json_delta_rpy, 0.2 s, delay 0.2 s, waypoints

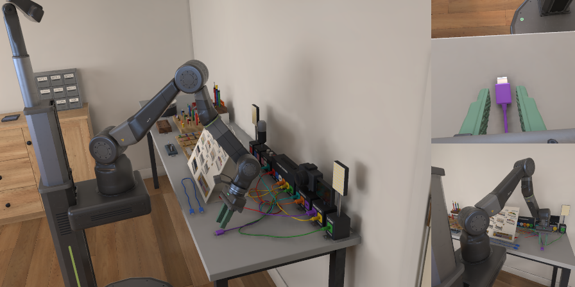R 384 -325 847, -51 0 -86, 1 100 -1, 30. Base. Camera 25 -1458 1619, 28 89 -37, 94 -33 -7

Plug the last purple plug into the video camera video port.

{"arm": {"position": {"x": -1.0, "y": -0.4, "z": -28.0}, "rotation": {"roll": 0.0, "pitch": -1.1, "yaw": -0.5}}, "base": {"forward": 0.7, "left": -0.2, "turn_left": 0.1}}
